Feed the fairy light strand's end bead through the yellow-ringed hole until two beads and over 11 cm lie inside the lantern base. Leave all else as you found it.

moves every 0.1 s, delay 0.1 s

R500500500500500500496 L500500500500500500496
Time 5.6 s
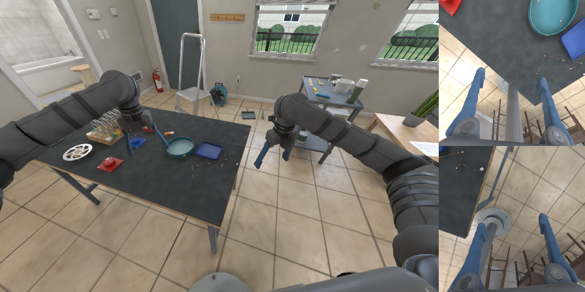C543 R557621357500600500595500530124e622577309 L428607362500600500595500530124e379559296

R498502501500497500500 L501501500
R496504504500493500484 L504502501499500500486
R491509509500486500500 L508505502498501499500
R487514515500478500471 L513507503497501499474
R481519519500469500500 L517510503497502499500
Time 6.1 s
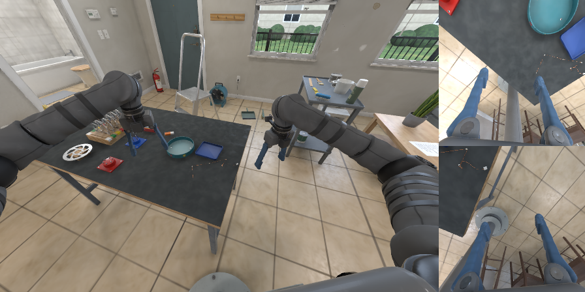C543 R554624360500600500590500544094e619580311 L431609362501600498596500530097e381560298

R478522522500464500486e469530513 L520512503496502499487
R477524523501461500500e465534512 L522513503496502499500
R476525524501460500486e463535510 L522513504496502499486
R476525524501460500500e461533508 L522512504496502498500
R476525524501460500485e463526509 L522512504496502498487
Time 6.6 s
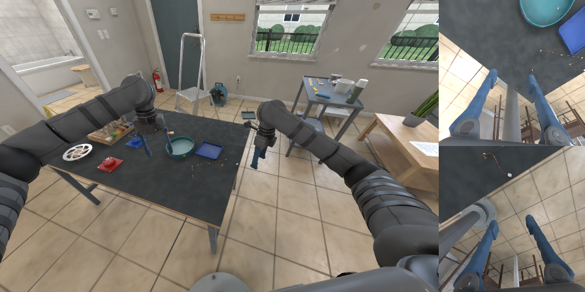C543 R544634370500600499552501586066e604593316 L440614364502600492596500527070e389562303

R476525524501460500500e464522508 L523513504495502498500
R476525524501460500486 L523513504495502499487
R476525524501460500500 L522513504496502499500
R476525524501460500488 L522513504496502499489
R477523523502461500500 L521512504496502499500
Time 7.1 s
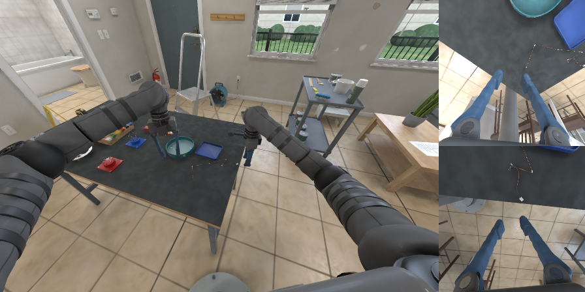C543 R534645380500600499494501600026e587602320 L449620365504599485597500524034e398564309

R478522522502463500496 L520511504496502499496
R482518518502470500500e466512501 L516509503497501499500
R486513514502478500500 L512507502498501499500
R492508509501487500500 L507504501
hold
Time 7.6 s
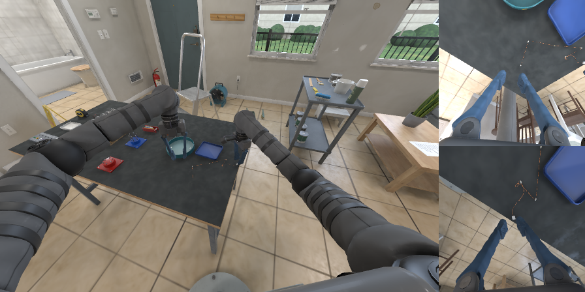C543 R527652387500600499453501588023e573606321 L456623367505598480598500522030e405566312

R499501502501498500500
hold
hold
R500500500500500500495
R500504500
R499508500500500500494
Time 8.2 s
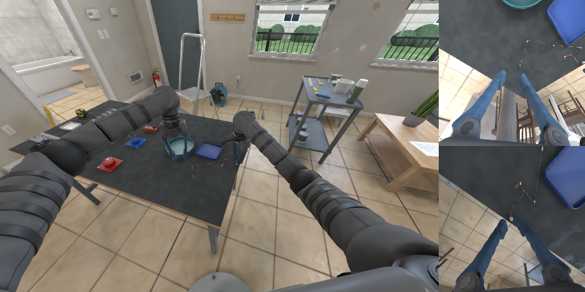C543 R526653388500600500452500588023e573606321 L456623367505598480598500522030e405566312

R499514499
R499516499
R499515499
R499511500
hold
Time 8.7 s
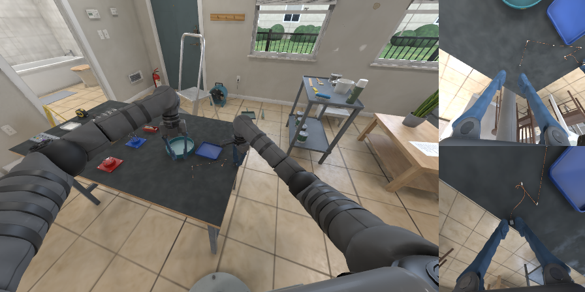C543 R526658387500600500452500588017e572609319 L456623367505598480598500522030e405566312

hold
hold
R500502500500500500492
hold
hold
hold
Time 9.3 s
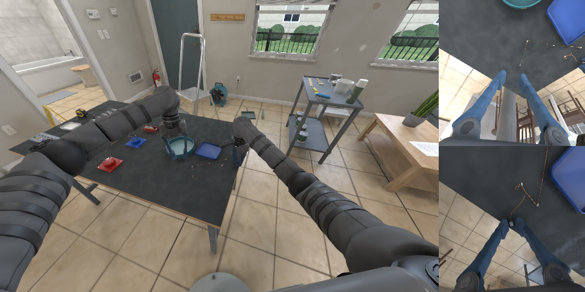C543 R526659388500600500452500587007e572609319 L456623367505598480598500522030e405566312

R500500500500500500497
R500498500
R500497500
R500493500
R500488499500500501500
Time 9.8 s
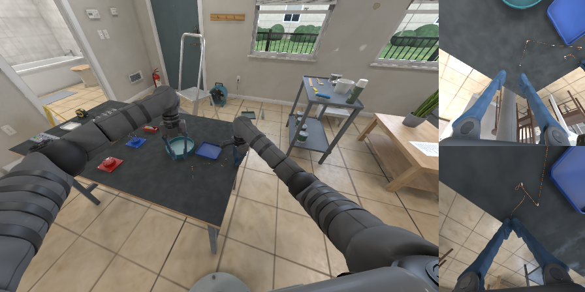C543 R526658387500600500452500587000e572608319 L456623367505598480598500522030e405566312

R498486496499500502507
R495485493498500504500
R496490494
hold
R500499499
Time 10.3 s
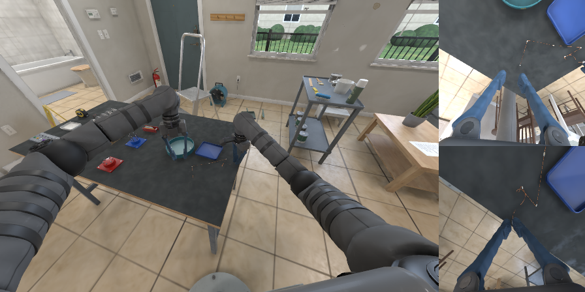C543 R525653386497600499452500588004e574607320 L456623367505598480598500522030e405566312

hold
hold
R494500499500501500500
R485501498500502499495
R472501497501504499500
R460502496501505498500
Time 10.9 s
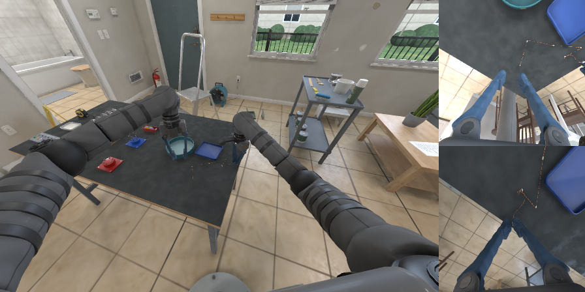C543 R522653385497600498453500588004e571607321 L456623367505598480598500522030e405566312

R451501495501506498500
R447502494501507498500
R454504495501507499500
R465510495501505499500
R480513498
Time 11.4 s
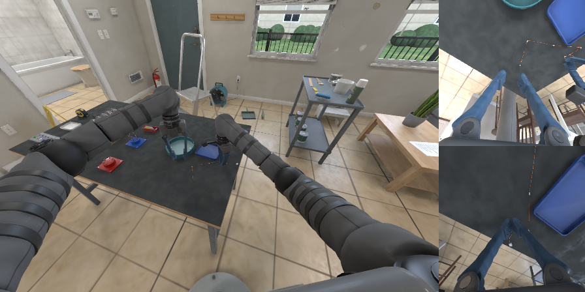C543 R502654383500600500462500592000e556605322 L456623367505598480598500522030e405566312

R491513499500501500500
R504510501
R513506503
R519503504
R522501505
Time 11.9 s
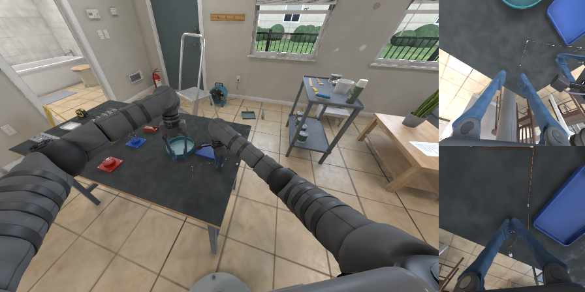C543 R501659383500600500463500593000e556607322 L456623367505598480598500522030e405566312

R523500505e514505497
R523500505
R519498504
R514494503500500500510
R513488502500499501507
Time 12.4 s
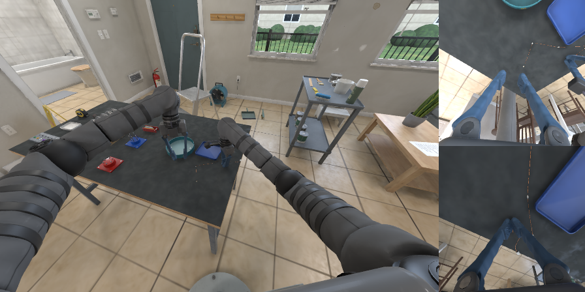C543 R510658385500600500463500593000e562608321 L456623367505598480598500522030e405566312

R516484503499498503511
R526486505498497505500
R537492507496495508508
R546497508495493510500
R550500508495493511516
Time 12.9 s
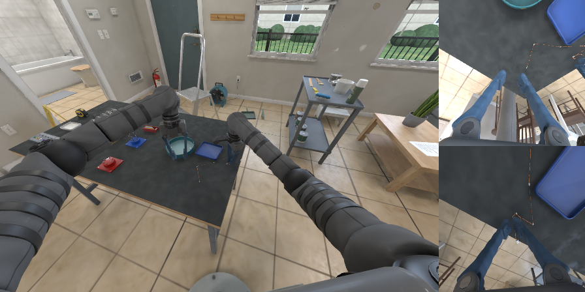C543 R521653387493600497459500591015e572606321 L456623367505598480598500522030e405566312

R544500507495493509500
R536500506496495507500
R522500504
R511500502499498502500
hold
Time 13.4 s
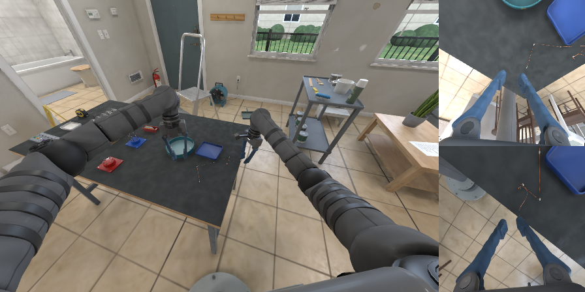C543 R537653390482598490452500588022e580605320 L456623367505598480598500522030e405566312

hold
hold
R491500500501495499497
R481500499502488497490
R465500499504479495500
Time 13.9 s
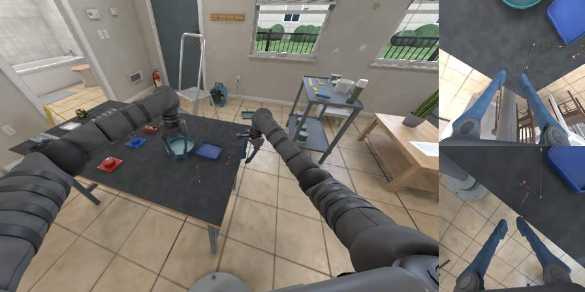C543 R536654390483598490448500586022e578604321 L456623367505598480598500522030e405566312

R454499499506471493485
R446499499508466492500e455499507
R445500499509465493495e454499504
R450503499508469494500
R458507499507474496500
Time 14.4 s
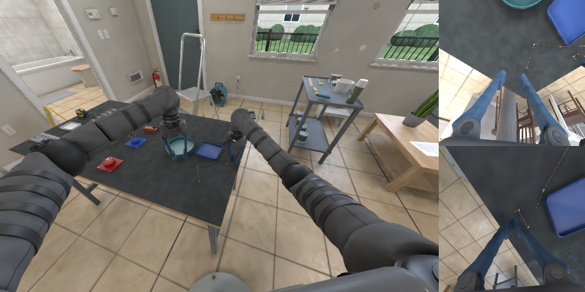C543 R515653389496600495416500555000e560603324 L456623367505598480598500522030e405566312

R472512500505483497500
R485516500503491499500
R495514500
R500509500
R504503499
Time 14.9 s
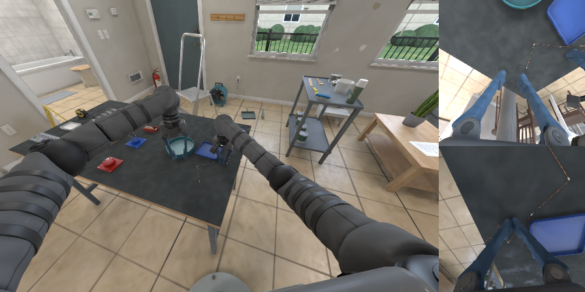C543 R506659389500600499407501537000e555605323 L456623367505598480598500522030e405566312

R508501498
R514500496
R519500495
R522500494
R523501494
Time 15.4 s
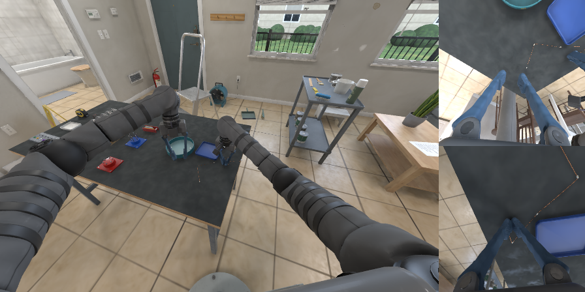C543 R511659388500600500407500537000e561607321 L456623367505598480598500522030e405566312

R522501494
R521501494
R515501495
R509500498
R503496499
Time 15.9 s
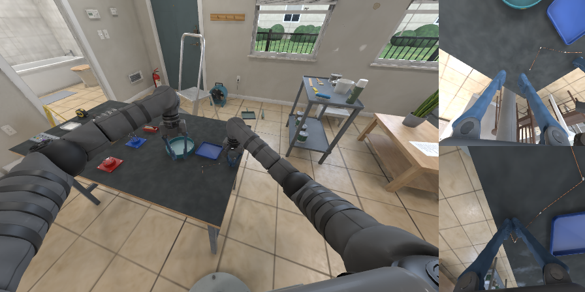C543 R519659385500600500407500537000e568609319 L456623367505598480598500522030e405566312

R501490500500501500510
R502485501498507501506
R505484502496516502509
R510489503493526504500
R514494502492534506512
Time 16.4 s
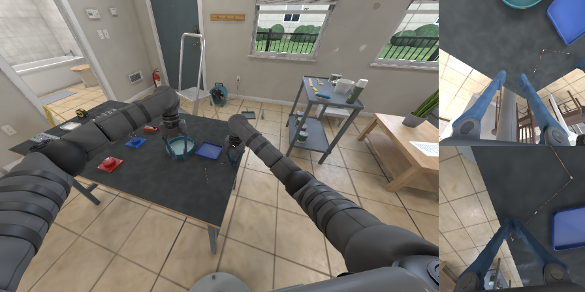C543 R521654386498600497412500547003e570606321 L456623367505598480598500522030e405566312

R517498502491538507500
R518499503492540508505e518500497
R517499503493540509500e520504493
R517499504494540510505e524508489
R517499504495540511500e527510486
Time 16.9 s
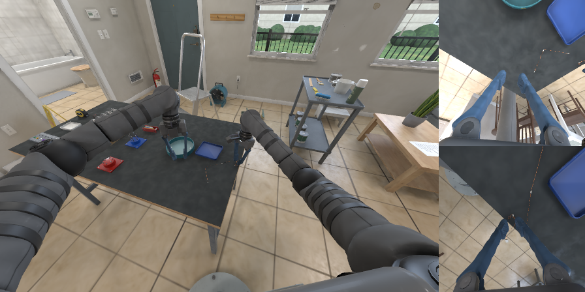C543 R528653387483598491452500588021e578606320 L456623367505598480598500522030e405566312

R517499504497539511500e528512482
R514499504498532509500
R511499503499524507500
R506500502500514504500
R503500501500507502503
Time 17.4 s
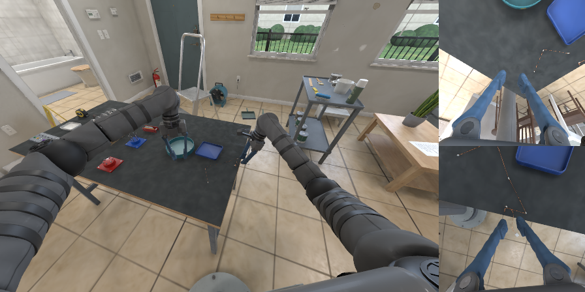C543 R534653388467594500499500600022e587611313 L456623367505598480598500522030e405566312

R500500500500502501503
R500500500500500500503
R500501500500500500503
R500500500500500500503
hold
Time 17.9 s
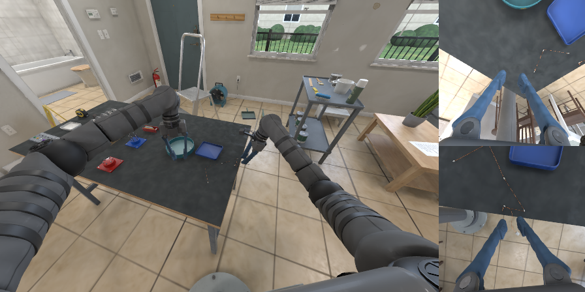C543 R534653388466594501503500600025e588611313 L456623367505598480598500522030e405566312

hold
hold
hold
hold
hold
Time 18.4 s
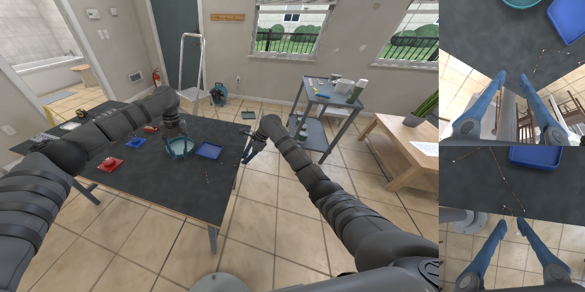C543 R534653388466594501503500600025e588611313 L456623367505598480598500522030e405566312

hold
hold
hold
hold
hold
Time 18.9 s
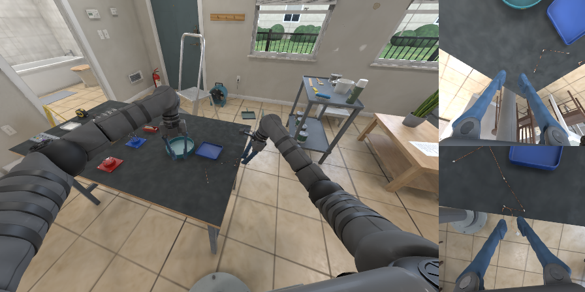C543 R534653388466594501503500600025e588611313 L456623367505598480598500522030e405566312

hold
hold
hold
hold
hold
